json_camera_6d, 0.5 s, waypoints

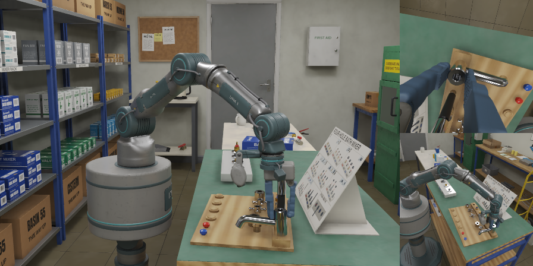R 209 228 1214, 5 99 16, -98 2 20, 35. Base. Camera 528, 0 -98 -17
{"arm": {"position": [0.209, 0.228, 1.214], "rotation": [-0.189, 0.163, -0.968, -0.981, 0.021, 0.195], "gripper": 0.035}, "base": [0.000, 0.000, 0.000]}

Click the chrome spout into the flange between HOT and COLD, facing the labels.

{"arm": {"position": [0.210, 0.133, 1.197], "rotation": [-0.189, 0.164, -0.968, -0.980, 0.028, 0.197], "gripper": 0.000}, "base": [0.000, 0.000, 0.000]}
